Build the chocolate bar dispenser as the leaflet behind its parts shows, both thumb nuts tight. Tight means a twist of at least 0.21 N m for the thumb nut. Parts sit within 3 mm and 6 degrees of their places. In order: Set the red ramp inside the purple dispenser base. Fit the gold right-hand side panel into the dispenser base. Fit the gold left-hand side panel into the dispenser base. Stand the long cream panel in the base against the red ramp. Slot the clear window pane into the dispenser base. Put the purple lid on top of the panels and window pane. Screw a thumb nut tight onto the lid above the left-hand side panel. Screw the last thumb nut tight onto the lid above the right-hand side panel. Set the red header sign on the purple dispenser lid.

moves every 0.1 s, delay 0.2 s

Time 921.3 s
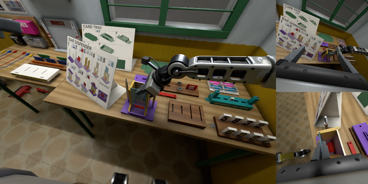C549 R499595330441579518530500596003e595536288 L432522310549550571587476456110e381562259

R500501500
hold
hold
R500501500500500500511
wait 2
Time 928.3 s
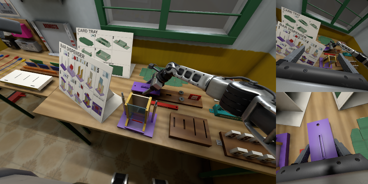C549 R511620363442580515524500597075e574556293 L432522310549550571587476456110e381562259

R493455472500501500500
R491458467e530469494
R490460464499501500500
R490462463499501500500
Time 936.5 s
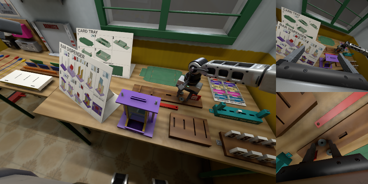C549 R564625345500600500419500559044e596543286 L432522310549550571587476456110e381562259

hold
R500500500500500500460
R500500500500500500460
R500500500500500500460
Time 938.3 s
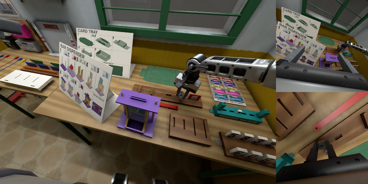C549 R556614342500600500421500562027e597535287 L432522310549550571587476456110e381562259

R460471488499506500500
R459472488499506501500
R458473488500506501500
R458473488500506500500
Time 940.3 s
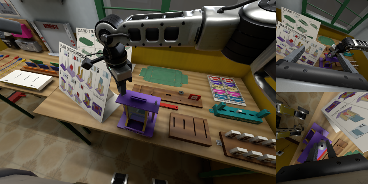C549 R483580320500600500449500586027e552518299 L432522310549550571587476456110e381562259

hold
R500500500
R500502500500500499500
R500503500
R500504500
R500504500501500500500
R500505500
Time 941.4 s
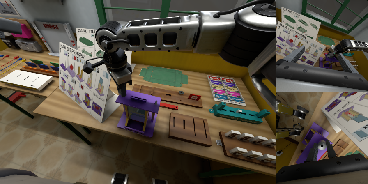C549 R483583320501600501449500586027e551520299 L432522310549550571587476456110e381562259

R500504500
R500505500
R500504500
hold
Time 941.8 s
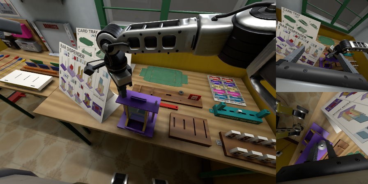C549 R483586320501600501449500586027e551521299 L432522310549550571587476456110e381562259

hold
R500502500500522500500
R500502500500543500500
R500502500500551500500
R500502500501552501500
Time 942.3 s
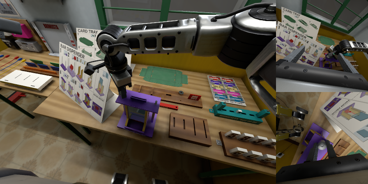C549 R483586320501600501469500595027e551520299 L432522310549550571587476456110e381562259

R500502500501552500500
R500502500501553500500e497493499
R500502500501553500500
R500502500501552500500
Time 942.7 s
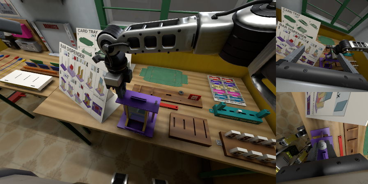C549 R483586320501600500544499590027e550518299 L432522310549550571587476456110e381562259

R500502500501552500500
R500502500501552500500
R500502500501552500500
R500502500501552500500
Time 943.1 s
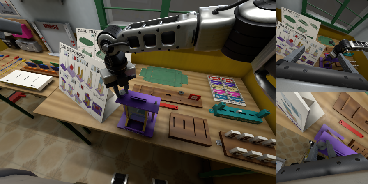C549 R483586320501600500595499532027e550516299 L432522310549550571587476456110e381562259

R500502500501553500500
R500502500501553500500
R500502500501552500500e495490497
R500502500501552500500
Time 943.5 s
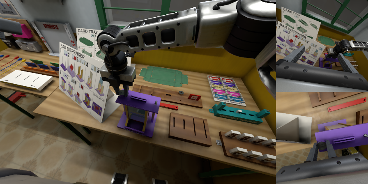C549 R483586320501600501590499456027e549513298 L432522310549550571587476456110e381562259

R500502500501552500500
R500502500501549500500
R500502500501531500500
R500502500500511500500
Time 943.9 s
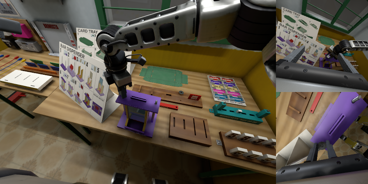C549 R483586320501600501533500406027e547509297 L432522310549550571587476456110e381562259

hold
hold
R500500500
hold
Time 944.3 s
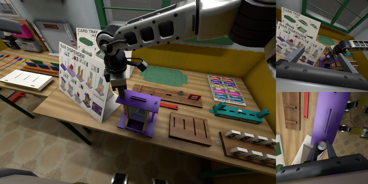C549 R483586320502600500516500401027e547509296 L432522310549550571587476456110e381562259

hold
hold
R500500500500500500511
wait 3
R500500500500492500500
R500501500500472500500
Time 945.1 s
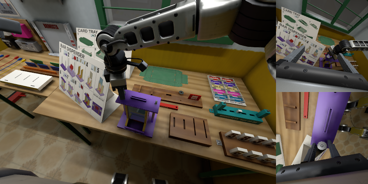C549 R483586320501600500516500401038e547509296 L432522310549550571587476456110e381562259

R500502500499456500500
R500501500499449500500
R500500500500448500500
R500500500500448500500
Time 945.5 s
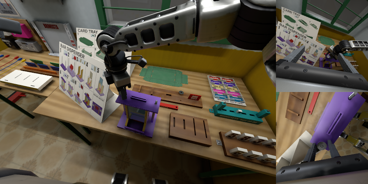C549 R483586320501600500559499419038e548512297 L432522310549550571587476456110e381562259

R500500500500449500500
R500500500499449499500
R500500500499448499500
R499501500499448500500
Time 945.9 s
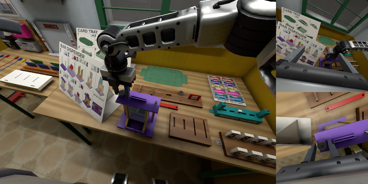C549 R483586320501600501597499475038e549514298 L432522310549550571587476456110e381562259

R500501500500448500500
R500500500500448500500
R500500500499448500500
R500500500499449500500
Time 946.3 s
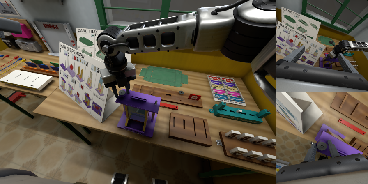C549 R483586320501600501581498559038e550518299 L432522310549550571587476456110e381562259

R500500500500449500500
R500500500500448499500
R500500500499448499500
R500500500499448500500
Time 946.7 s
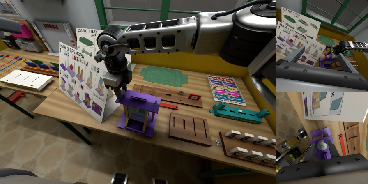C549 R483586320501600501515499599038e551520299 L432522310549550571587476456110e381562259

R500500500499448500500
R500500500499448500500
R500500500500449500500
R500500500500449500500
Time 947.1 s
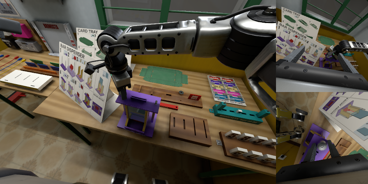C549 R483586320501600501449500586038e551522299 L432522310549550571587476456110e381562259

R500500500499448499500
R500500500499448499500
R500500500499448500500
R500500500500448500500
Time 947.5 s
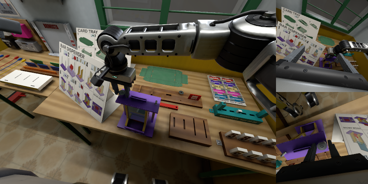C549 R483586320501600500401501515038e551524300 L432522310549550571587476456110e381562259

R500500500500448500500
R500500500499449499500
R500500500499457499500
R500500500500476500500
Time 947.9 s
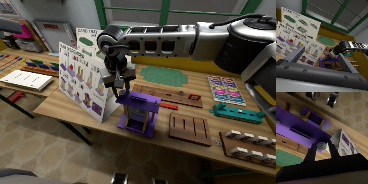C549 R483586320501600501419501441038e551525300 L432522310549550571587476456110e381562259

hold
hold
R500500500500500500462
hold
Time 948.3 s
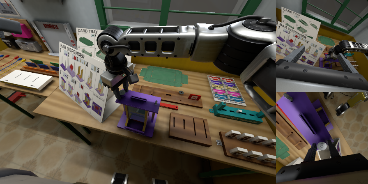C549 R483586320501600501441501419038e552525300 L432522310549550571587476456110e381562259

hold
hold
R500500500500502500500
R500500500500518500500e498497500
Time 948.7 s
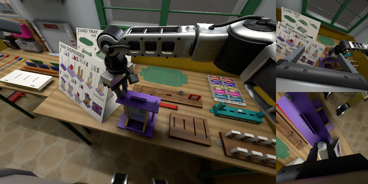C549 R483586320501600501441501419027e552525300 L432522310549550571587476456110e381562259

R500500500500538500500
R500500500501549500500
R500500500501552500500
R500500500501552500500
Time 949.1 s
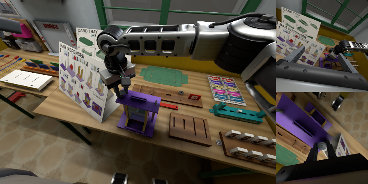C549 R483586320501600500411501455027e551524300 L432522310549550571587476456110e381561259

R500500500501552500500
R500500500501552500500
R500500500501552500500
R500500500501551500500e500493499
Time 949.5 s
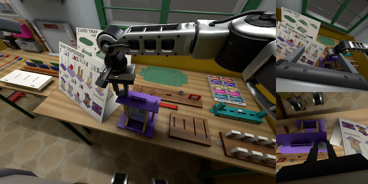C549 R483586320501600500405501532027e551523300 L432522310549550571587476456110e381561259

R500500500501551500500
R500500500502552500500
R500500500502552500500
R500500500501552501500
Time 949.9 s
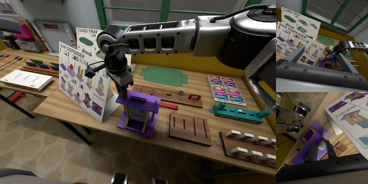C549 R483586320502600500455500589027e551521299 L432522310549550571587476456110e381561259

R500500500501552501500
R500500500501552500500
R500500500501552500500
R500500500501552500500
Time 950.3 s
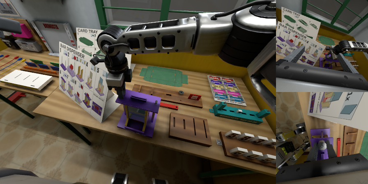C549 R483586320501600500532500595027e551519299 L432522310549550571587476456110e381561259

R500500500501552500500
R500500500502552500500
R500500500502551499500
R500500500501551500500
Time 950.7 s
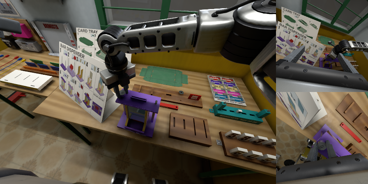C549 R483586320501600500585499553027e550518299 L432522310549550571587476456110e381561259

R500500500501552500500e496490498
R500500500501552500500
R500500500501552500500
R500500500500552500500
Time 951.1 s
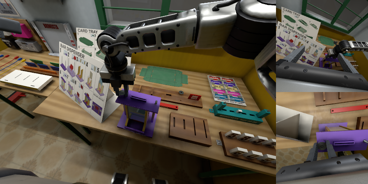C549 R483586320501600501595499468027e549514298 L432522310549550571587476456110e381562259

R500500500501552500500
R500500500501552500500
R500500500501550501500
R500500500501534500500
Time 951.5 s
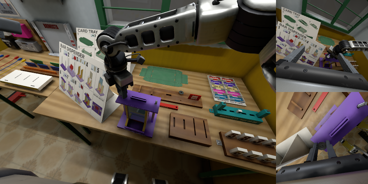C549 R483586320502600501553500415027e548512297 L432522310549550571587476456110e381562259

R500500500500514500500
hold
hold
R500500500500500500511
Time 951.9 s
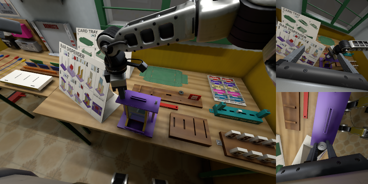C549 R483586320501600500515500401027e547510297 L432522310549550571587476456110e381562259

hold
hold
hold
R500500500500491500500
R500500500500471500500
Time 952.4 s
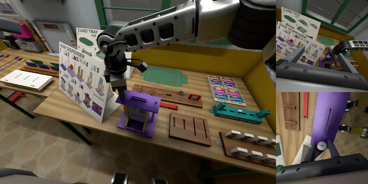C549 R483586320501600500515500401038e547510297 L432522310549550571587476456110e381562259

R500500500500455500500
R500500500499450500500
R500501500499449500500
R500500500500448500500
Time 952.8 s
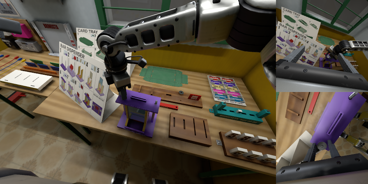C549 R483586320501600501559500419038e548512298 L432522310549550571587476456110e381562259

R500500500500448500500
R500500500500448499500
R500500500499448499500
R500500500499448500500
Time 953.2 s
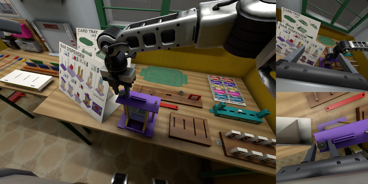C549 R483586320501600501599499485038e550516298 L432522310549550571587476456110e381562259

R500500500499449500500
R500500500500449500500
R500500500500448500500
R500500500499448500500
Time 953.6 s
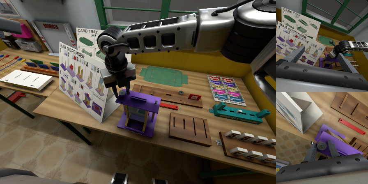C549 R483586320501600500586499551038e550518299 L432522310549550571587476456110e381562259

R500500500499448499500
R500500500500448499500
R500500500500448500500
R500500500499449500500
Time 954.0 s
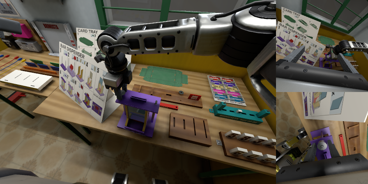C549 R483586320502600501515499599038e551521299 L432522310549550571587476456110e381562259

R500501500499449500500
R500501500499448500500
R500500500499448499500
R500499500500448499500
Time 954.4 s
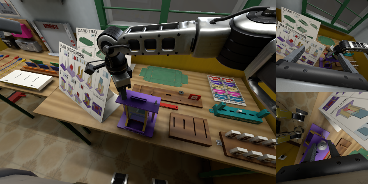C549 R483587320501600501441500581038e551523300 L432522310549550571587476456110e381562259

R500500500500448500500
R500500500499448500500
R500500500499449499500
R500500500499449499500
